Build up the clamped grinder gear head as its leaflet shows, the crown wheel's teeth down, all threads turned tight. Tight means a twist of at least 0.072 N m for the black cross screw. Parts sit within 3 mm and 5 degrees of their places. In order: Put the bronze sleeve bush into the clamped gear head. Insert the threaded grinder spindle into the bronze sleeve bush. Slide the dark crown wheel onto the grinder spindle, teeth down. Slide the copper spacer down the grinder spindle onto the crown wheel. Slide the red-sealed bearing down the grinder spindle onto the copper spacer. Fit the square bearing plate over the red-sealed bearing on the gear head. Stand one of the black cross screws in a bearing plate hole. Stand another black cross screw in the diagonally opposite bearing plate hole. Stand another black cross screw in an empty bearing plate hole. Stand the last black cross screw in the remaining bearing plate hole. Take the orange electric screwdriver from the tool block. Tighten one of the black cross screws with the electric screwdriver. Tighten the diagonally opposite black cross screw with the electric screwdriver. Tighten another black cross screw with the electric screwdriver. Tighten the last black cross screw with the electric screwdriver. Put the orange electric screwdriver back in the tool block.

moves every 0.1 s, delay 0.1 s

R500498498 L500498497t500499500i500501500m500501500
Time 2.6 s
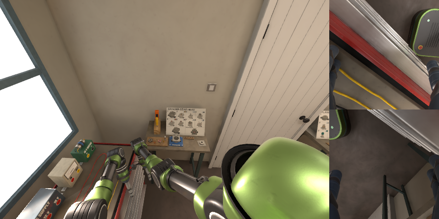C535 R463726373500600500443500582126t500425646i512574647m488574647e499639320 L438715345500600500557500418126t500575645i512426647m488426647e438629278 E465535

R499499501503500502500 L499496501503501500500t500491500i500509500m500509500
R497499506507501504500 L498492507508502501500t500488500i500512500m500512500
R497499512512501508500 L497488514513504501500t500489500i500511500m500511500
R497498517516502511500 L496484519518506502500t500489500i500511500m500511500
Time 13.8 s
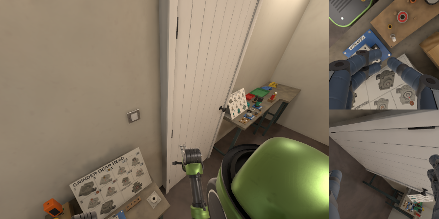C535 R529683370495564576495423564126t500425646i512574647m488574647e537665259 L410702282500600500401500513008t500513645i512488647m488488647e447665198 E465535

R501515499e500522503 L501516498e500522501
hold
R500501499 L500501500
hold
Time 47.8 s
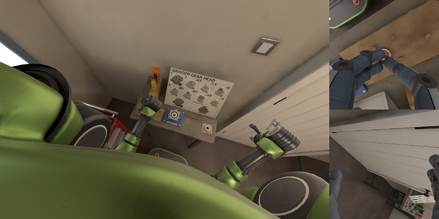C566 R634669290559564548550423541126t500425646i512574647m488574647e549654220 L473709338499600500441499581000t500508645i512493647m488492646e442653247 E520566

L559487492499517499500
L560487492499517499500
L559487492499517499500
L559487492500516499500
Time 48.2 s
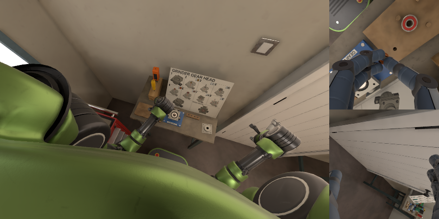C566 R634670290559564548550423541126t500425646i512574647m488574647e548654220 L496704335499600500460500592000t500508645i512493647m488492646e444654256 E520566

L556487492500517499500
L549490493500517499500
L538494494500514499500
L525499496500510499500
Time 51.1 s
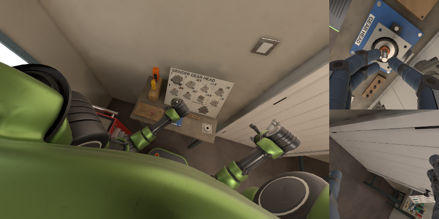C566 R634670290559564548550423541126t500425646i512574647m488574647e548654220 L516705332500600500482500598011t500515646i512487647m488487646e451655263 E520566

L499492499
L499490499t500504500i500496500m500496500
L495489500500497500500t500506500i500494500m500494500
L490490501500493500500
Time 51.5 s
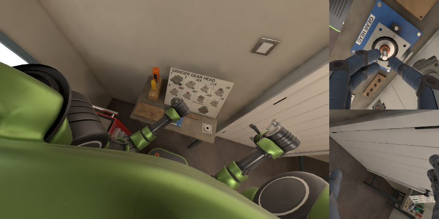C566 R634670290559564548550423541126t500425646i512574647m488574647e548654220 L516703332500600500483500598013t500516646i512486647m488486646e451655263 E520566

L481496503500487500500
L474503504500483500500
L470508504500480501500
L468510505500478501500
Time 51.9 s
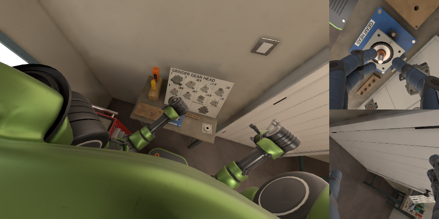C566 R634670290559564548550423541126t500425646i512574647m488574647e548654220 L510702334501600500468500595023t500521646i512481647m488481646e449655262 E520566

L468510504500478501500
L467510504500477500500
L467510504500478500500
L468511505500478500500
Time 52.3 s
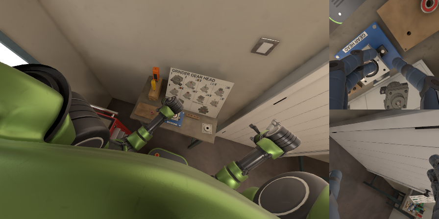C566 R634670290559564548550423541126t500425646i512574647m488574647e548654220 L501705335500600500447500585023t500521646i512481647m488481646e448655260 E520566

L468511505500478500500
L468511505500478501500
L467510504500478501500
L468510504500478501500
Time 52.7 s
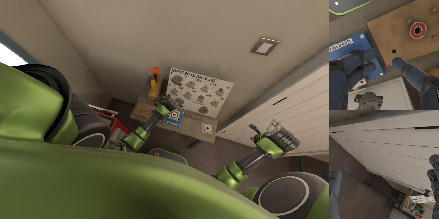C566 R634670290559564548550423541126t500425646i512574647m488574647e548654220 L489709337500600500425500566023t500521646i512481647m488481646e447654259 E520566

L467510504501477500500
L469510505501478500500
L472509504500481500500
L478507503500485501500
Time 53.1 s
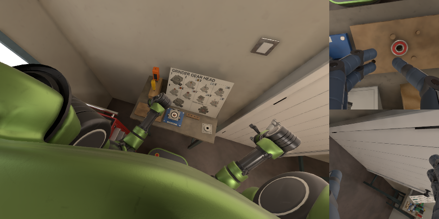C566 R634670290559564548550423541126t500425646i512574647m488574647e548654220 L479712339500600500412500547023t500521646i512481647m488481646e447654258 E520566

L486504502500490501500
hold
hold
L499500499
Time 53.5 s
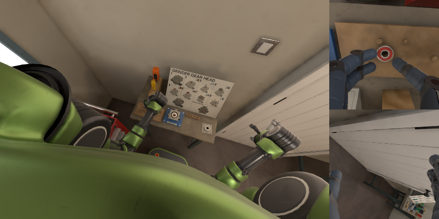C566 R634670290559564548550423541126t500425646i512574647m488574647e548654220 L474714340500600500406500534023t500521646i512481647m488481646e448654259 E520566

hold
hold
L499506499
L499513499
L500515499
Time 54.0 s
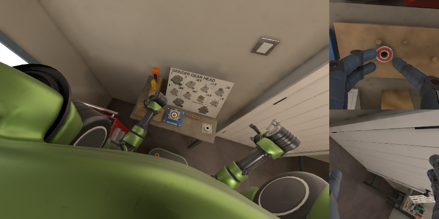C566 R634669290559564548550423541126t500425646i512574647m488574647e548654220 L474715340499600500406500534023t500521646i512481647m488481646e448654259 E520566

L500512499
hold
hold
hold
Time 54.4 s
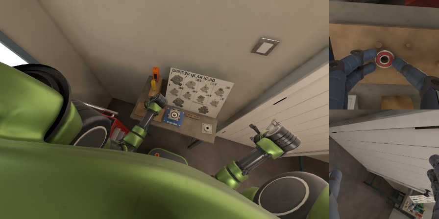C566 R634670290559564548550423541126t500425646i512574647m488574647e548654220 L474719340499600500406500534023t500521646i512481647m488481646e448654259 E520566

Lt500495500i500504500m500504500
Lt500494500i500505500
Lt500494500i500505500m500505500
Lt500494500i500505500m500499500
Lt500494500i500506500m500499500
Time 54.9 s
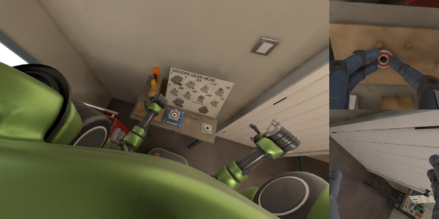C566 R634669290559564548550423541126t500425646i512574647m488574647e548654220 L474719340500600500406500534015t500516646i512485647m488483647e448655259 E520566

Lt500494500i500501500
Lt500497498i500503498m500502499
Lt500494497i500506497m500505499
Lt500492496i500509497m500507498
hold
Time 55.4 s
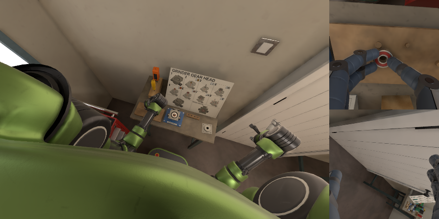C566 R634670290559564548550423541126t500425646i512574647m488574647e548654220 L474719340499600500406499534013t500513646i512484647m488483647e448655259 E520566

hold
L499496499
L499492499
L499486500
L500482500
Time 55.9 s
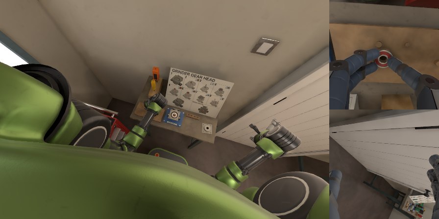C566 R634669290559564548550423541126t500425646i512574647m488574647e548654220 L474718339500600500406500534013t500513646i512485648m488483647e448655259 E520566

L501480499500504500500
L504480498500508500500
L511478497500514500500
L519476496500518500500
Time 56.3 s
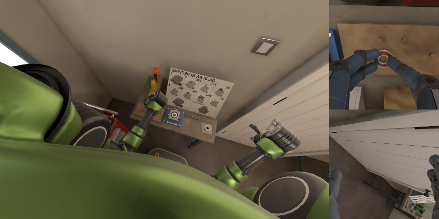C566 R634669290559564548550423541126t500425646i512574647m488574647e548654220 L474711339500600500408500539013t500513646i512485648m488483647e448654258 E520566

L524475495500521499500
L525477495500523499500
L525481495500523499500
L525485495500523500500
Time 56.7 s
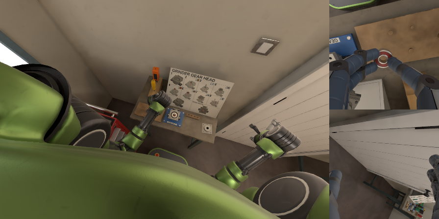C566 R634670290559564548550423541126t500425646i512574647m488574647e548654220 L482704338500600500420500560013t500513646i512485648m488483647e447654257 E520566

L527489495500523500500
L528492495500523500500
L529495494500523500500
L530497494500523499500
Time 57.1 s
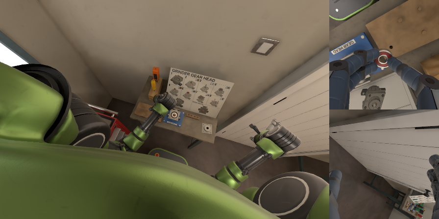C566 R634670290559564548550423541126t500425646i512574647m488574647e548654220 L492700337499600500439500579013t500513646i512485648m488483647e446654258 E520566

L530498493500523499500
L530499494500523499500
L530500494500523499500
L531500494500523499500
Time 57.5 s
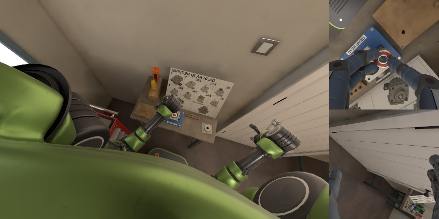C566 R634669290559564548550423541126t500425646i512574647m488574647e548654220 L503700335500600500466500594013t500513646i512485648m488483647e447655260 E520566

L533500493500523500500
L534500493500523500500
L527502495500520500500
L518503496500516499500
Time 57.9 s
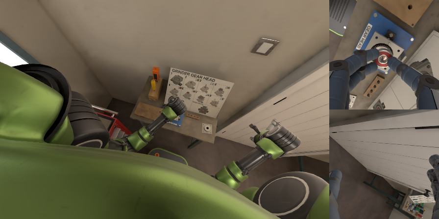C566 R634670290559564548550423541126t500425646i512574647m488574647e548654220 L513700333499600500489500599013t500513646i512485648m488483647e448655261 E520566

L508503498
hold
hold
hold
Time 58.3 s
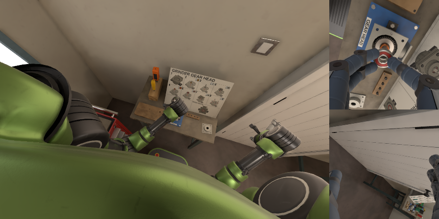C566 R634669290559564548550423541126t500425646i512574647m488574647e548654220 L516701332500600500500500600013t500513646i512485648m488483647e449655262 E520566

L499503501
L499506501
L499509501
L499509500
L498510500
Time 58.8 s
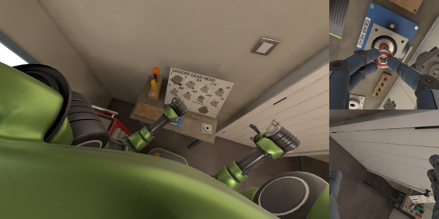C566 R634670290559564548550424541126t500425646i512574647m488574647e548654220 L516703333500600500500500600013t500513646i512485648m488483647e449655262 E520566

L498510500
L498509499
L498507499
L498505499500501500500
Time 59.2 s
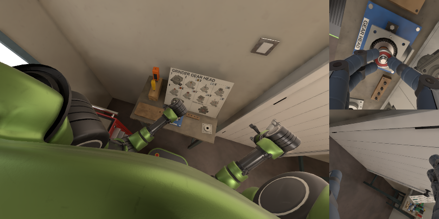C566 R634670290559564548550423541126t500425646i512574647m488574647e548654220 L516706333500600500500500600013t500513646i512485648m488483647e449655262 E520566

L498505499
hold
L499503499500500500500
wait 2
L498507498t500485493i500513495m500512496
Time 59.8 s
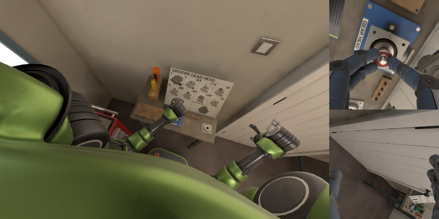C566 R634670290559564548550423541126t500425646i512574647m488574647e548654221 L516707333500600500500500600013t500513646i512485648m488483647e449655262 E520566

L498511498t500477488i500520491m500518493
L497515497499500501500t500474485i500523489m500521491
L496518497
L496518497
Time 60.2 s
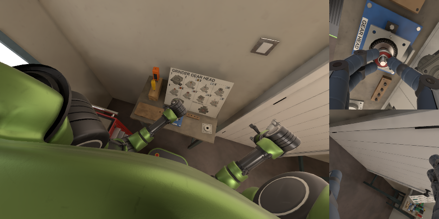C566 R634670290559564548550423541126t500425646i512574647m488574647e548654221 L516708334501600500500500600013t500513645i512484648m488483647e449655262 E520566

L495521497498500502500
L496522497
L496521497
L496520496
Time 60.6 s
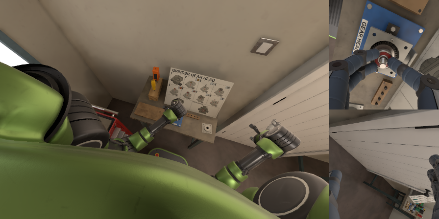C566 R634670290559564548550423541126t500425646i512574647m488574647e549654221 L516710334499600500500500600013t500513644i512484647m488483647e449655263 E520566

L496521496
hold
hold
hold
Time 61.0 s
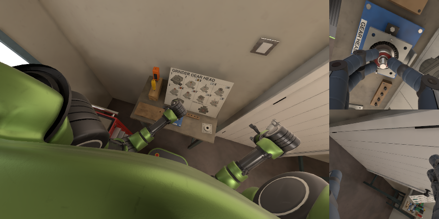C566 R634670291559564548550423541126t500425646i512574647m488574647e549654222 L516710334500600501500499600013t500513644i512484647m488482647e449655263 E520566

hold
L497514497
L498508497498500500500
L499503498499500500500
L499499499t500475488i500523490
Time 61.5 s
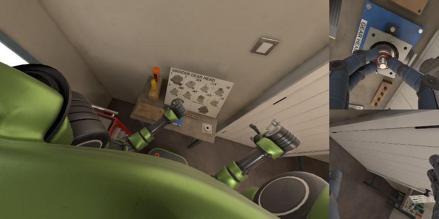C566 R634669290559564548550423541126t500425646i512574647m488574647e548654221 L516710334499600500500500600013t500513644i512484647m488482647e449655262 E520566

L499498499500500499500t500482492i500517493m500516494
L500497499t500497498i500505497m500505497
Lt500508501i500496499m500497500
Lt500509501i500494499m500496500
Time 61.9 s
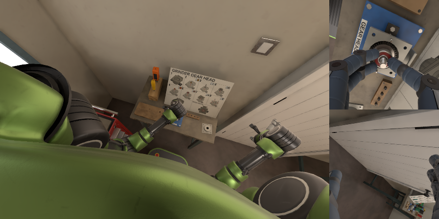C566 R634669290559564548550424541126t500425646i512574647m488574647e548654220 L516709333500600500500500600013t500514644i512485646m488483646e448655261 E520566

Lt500509502i500493501m500495501
Lt500504501i500496501
Li500499500m500499500
hold
L499498499
L499493499
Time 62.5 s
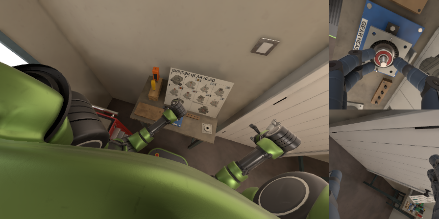C566 R634669290559564548550423541126t500425646i512574647m488574647e548654220 L516709333500600500500500600027t500523646i512479646m488479647e448655261 E520566

L499488499
L499483500
L501482499500501500500t500508500i500491500m500491500
L505484497500504500500t500514500i500486500m500486500
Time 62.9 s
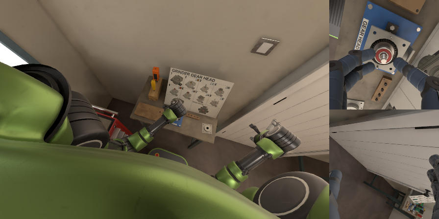C566 R634669290559564548550423541126t500425646i512574647m488574647e548654220 L516706333500600500500500600027t500523646i512479646m488479646e448655261 E520566

L516491492500509500500
L532500487500513500500
L544507483500517500500i500497500
L550511481500520500500
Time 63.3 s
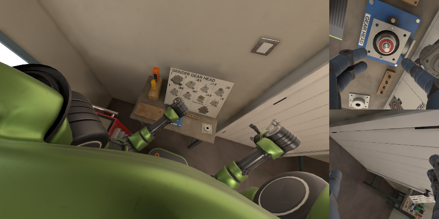C566 R634669290559564548550423541126t500425646i512574647m488574647e548654220 L521702331500600500509500600052t500535646i512466646m488466647e450655262 E520566

L552513479500521500500
L554513478500521500500
L555514478500521499500
L555514478500522499500
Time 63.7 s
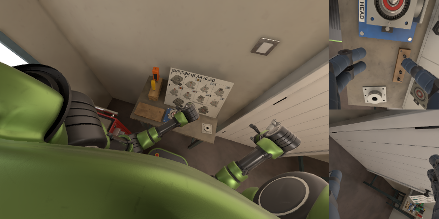C566 R634670290559564548550424541126t500425646i512574647m488574647e548654220 L538707325499600500531500595054t500536646i512465646m488465647e457654266 E520566

L554514478500522499500
L554513478500522499500
L552513479500521499500
L551512480499522499500
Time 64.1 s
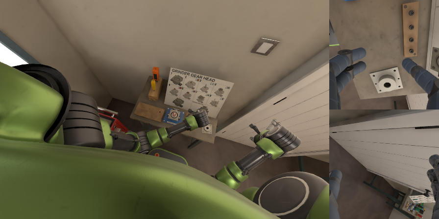C566 R634670290559564548550424541126t500425646i512574647m488574647e548654220 L557712317499600501554500584054t500536646i512465646m488465647e467653270 E520566

L546511482499520500500
L540509484500517500500
L528507488500512499500
L515504493500507499500
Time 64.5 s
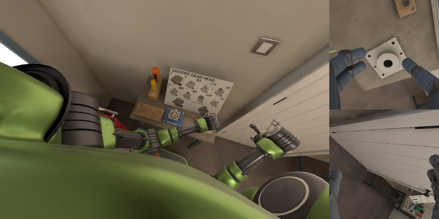C566 R634670290559564548550424541126t500425646i512574647m488574647e548654220 L573716311499600500573501569054t500536646i512465646m488465647e479649272 E520566

L505501497
hold
hold
hold
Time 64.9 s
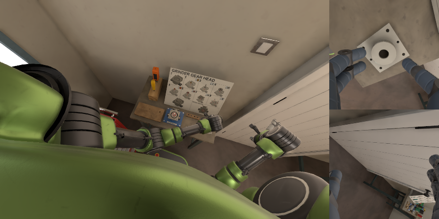C566 R634670290559564548550423541126t500425646i512574647m488574647e548654220 L577717310500600500577500564054t500536646i512465646m488465647e482648273 E520566

hold
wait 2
L498499500
hold
hold
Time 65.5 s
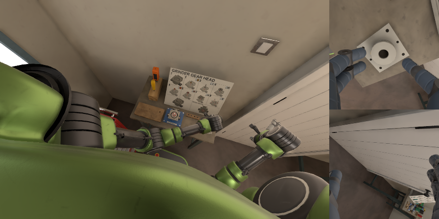C566 R634670290559564548550424541126t500425646i512574647m488574647e548654220 L577717310500600500577500564054t500536646i512465646m488465647e482648273 E520566

hold
L499506500
L499512500
L499517500
L499517500
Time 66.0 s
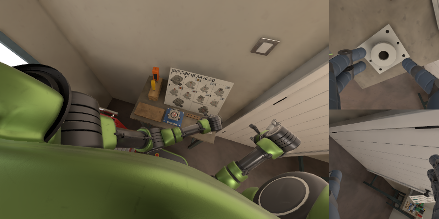C566 R634670290559564548550424541126t500425646i512574647m488574647e548654220 L577718310500600500577500564054t500536646i512465646m488465647e482648273 E520566

L499514499
L499509499
L499505499
hold
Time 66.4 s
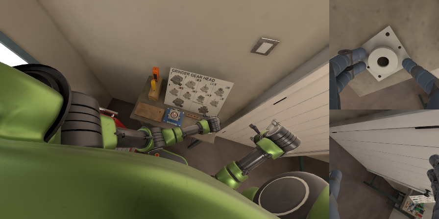C566 R634670290559564548550424541126t500425646i512574647m488574647e548654220 L577724310500600500577500564054t500536646i512465646m488465647e483648273 E520566

hold
Lt500496500i500504500m500504500
Lt500488500i500512500m500512500
Lt500496499i500503500m500503500
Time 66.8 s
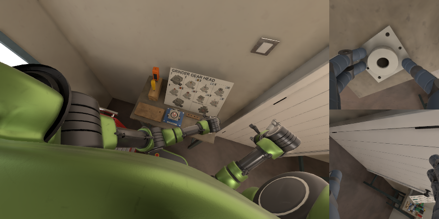C566 R634670290559564548550424541126t500425646i512574647m488574647e548654220 L577724310500600500577500564051t500534646i512467646m488467647e484648273 E520566

Lt500498500i500502500m500502500
Lt500496499i500502500m500503500
Lt500489498i500508499m500508499
Lt500484495i500512497m500512497
Lt500484495i500512497m500512497
Li500512497m500513497
Li500513497
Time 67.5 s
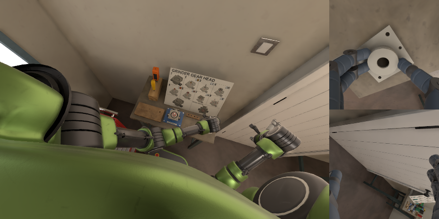C566 R634670290559564548550424541126t500425646i512574647m488574647e548654220 L577724310500600500577500564038t500527645i512472646m488472647e484648273 E520566

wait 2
L499497499
L499494499
L499490499
L498487500
L496484501500496500500
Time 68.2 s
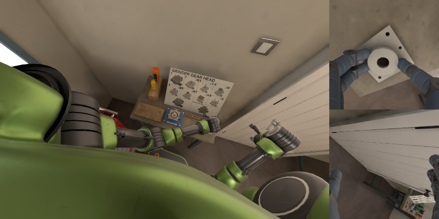C566 R634670290559564548550424541126t500425646i512574647m488574647e548654220 L577723310500600500577500564038t500527645i512472646m488472647e483648273 E520566

L492481502500492500500
L483474506500485500500
L474468509500481500500
L468466511500477500500
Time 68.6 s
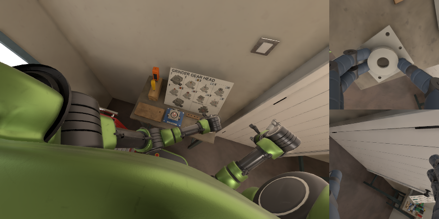C566 R634670290559564548550424541126t500425646i512574647m488574647e548654220 L575717311500600500571500570038t500527645i512472646m488472647e481649272 E520566

L467468511500476500500
L467472511500476500500
L467475511500476500500
L466480512500476500500
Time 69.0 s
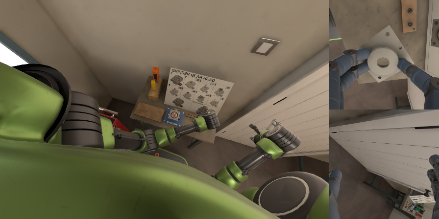C566 R634670290559564548550423541126t500425646i512574647m488574647e548654220 L565706315500600500550500587038t500527645i512472646m488472647e474651271 E520566

L464485513500476501500
L462490514500476501500
L460494514500476501500
L459497514500476500500
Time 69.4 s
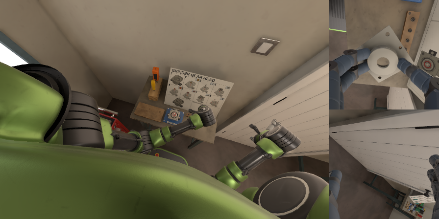C566 R634670290559564548550424541126t500425646i512574647m488574647e548654220 L551701320500600499521500598038t500527645i512472646m488472647e467653270 E520566

L458499514501476500500
L459500514501476500500
L459500515500476501500
L459499515500476501500
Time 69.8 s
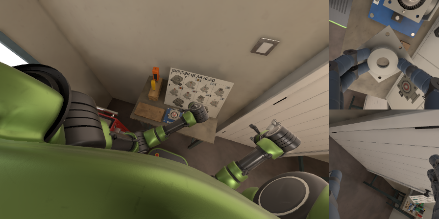C566 R634670290559564548550423541126t500425646i512574647m488574647e548654220 L540700324501600500496500600038t500527645i512472646m488472647e463654269 E520566

L458499515500476501500
L455500515500476500500
L454500516500477500500
L462502512500479500500
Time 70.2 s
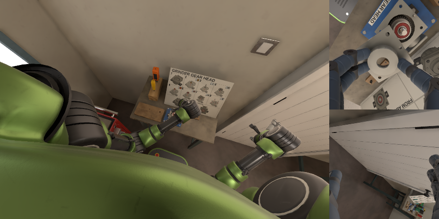C566 R634670290559564548550424541126t500425646i512574647m488574647e548654220 L526700329500600500468500595038t500527645i512472646m488472647e458654268 E520566

L475503508501483501500
L488503504
L495502501500495501500
hold
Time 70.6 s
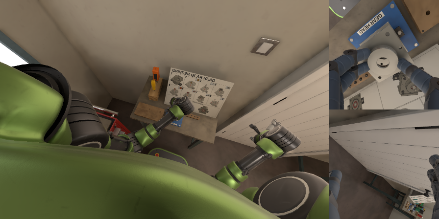C566 R634669290559564548550423541126t500425646i512574647m488574647e548654220 L516701333500600500449500586038t500527645i512472646m488472647e456654267 E520566

hold
hold
L499501499
L499504499
L500506499501501500500
